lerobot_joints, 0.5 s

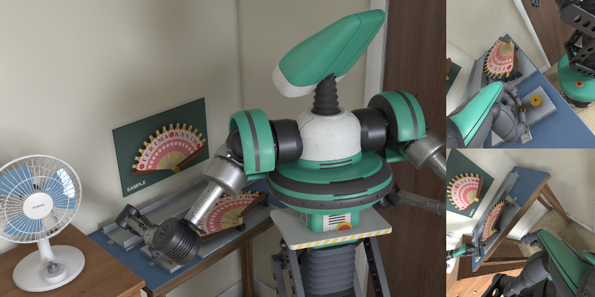R joints -55 24 5 134 80 -49 25, 180 -84 108, -17 96 -23, 85 2 -53, 96, tips 15 -12 123, 21 106 124, 4 106 125, -13 107 122, -28 104 102. L joints -35 42 31 95 89 -74 -86, 246 455 13, -2 -1 -100, -53 85 0, 5, tips 17 -31 106, 18 -60 108, 6 -44 71, -9 -40 63, -21 -39 57. Torso joints 337. Base. Camera -1118 473 1015, 89 -16 -42, -20 -98 -6
{"right_j1.pos": -55.2, "right_j2.pos": 23.6, "right_j3.pos": 4.8, "right_j4.pos": 133.8, "right_j5.pos": 79.8, "right_j6.pos": -48.9, "right_j7.pos": 25.4, "right_grip.pos": 100, "right_thumb_x.pos": 14.9, "right_thumb_y.pos": -12.1, "right_thumb_z.pos": 123.1, "right_index_x.pos": 21.1, "right_index_y.pos": 105.7, "right_index_z.pos": 124.2, "right_middle_x.pos": 3.9, "right_middle_y.pos": 106.4, "right_middle_z.pos": 125.3, "right_ring_x.pos": -12.5, "right_ring_y.pos": 106.7, "right_ring_z.pos": 121.6, "right_little_x.pos": -28.2, "right_little_y.pos": 104.4, "right_little_z.pos": 102.2, "left_j1.pos": -35.2, "left_j2.pos": 41.5, "left_j3.pos": 30.7, "left_j4.pos": 94.9, "left_j5.pos": 88.9, "left_j6.pos": -74.0, "left_j7.pos": -86.3, "left_grip.pos": 6, "left_thumb_x.pos": 17.5, "left_thumb_y.pos": -31.2, "left_thumb_z.pos": 106.0, "left_index_x.pos": 18.1, "left_index_y.pos": -59.6, "left_index_z.pos": 107.7, "left_middle_x.pos": 6.2, "left_middle_y.pos": -43.6, "left_middle_z.pos": 71.0, "left_ring_x.pos": -9.5, "left_ring_y.pos": -40.4, "left_ring_z.pos": 62.9, "left_little_x.pos": -21.3, "left_little_y.pos": -39.1, "left_little_z.pos": 57.0, "t1.pos": 337.0, "forward.pos": 0.0, "left.pos": 0.0, "turn_left.pos": 0.0}

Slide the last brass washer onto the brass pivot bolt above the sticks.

{"right_j1.pos": -55.2, "right_j2.pos": 23.6, "right_j3.pos": 4.8, "right_j4.pos": 133.8, "right_j5.pos": 79.9, "right_j6.pos": -48.9, "right_j7.pos": 25.4, "right_grip.pos": 100, "right_thumb_x.pos": 14.9, "right_thumb_y.pos": -12.0, "right_thumb_z.pos": 123.1, "right_index_x.pos": 21.1, "right_index_y.pos": 105.6, "right_index_z.pos": 124.2, "right_middle_x.pos": 3.9, "right_middle_y.pos": 106.3, "right_middle_z.pos": 125.3, "right_ring_x.pos": -12.6, "right_ring_y.pos": 106.7, "right_ring_z.pos": 121.6, "right_little_x.pos": -28.2, "right_little_y.pos": 104.3, "right_little_z.pos": 102.2, "left_j1.pos": -36.4, "left_j2.pos": 41.8, "left_j3.pos": 32.6, "left_j4.pos": 97.0, "left_j5.pos": 89.3, "left_j6.pos": -75.0, "left_j7.pos": -84.8, "left_grip.pos": 3, "left_thumb_x.pos": 17.4, "left_thumb_y.pos": -32.2, "left_thumb_z.pos": 105.0, "left_index_x.pos": 18.4, "left_index_y.pos": -57.6, "left_index_z.pos": 106.6, "left_middle_x.pos": 6.2, "left_middle_y.pos": -43.7, "left_middle_z.pos": 69.0, "left_ring_x.pos": -10.5, "left_ring_y.pos": -40.4, "left_ring_z.pos": 60.8, "left_little_x.pos": -21.3, "left_little_y.pos": -40.1, "left_little_z.pos": 55.8, "t1.pos": 337.1, "forward.pos": -0.1, "left.pos": 0.0, "turn_left.pos": 0.0}
